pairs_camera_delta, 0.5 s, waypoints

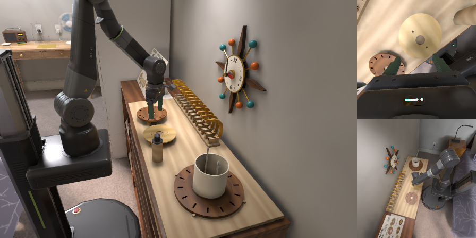R -110 -33 1075, -4 87 49, -35 45 -82, 86. Base. Camera 655, 4 -87 -49

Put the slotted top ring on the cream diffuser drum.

position x=-57 y=-18 z=+137 rotation rx=+0.4 ry=-0.8 rz=-0.5 | base forward=+0 left=+0 turn_left=+0.0
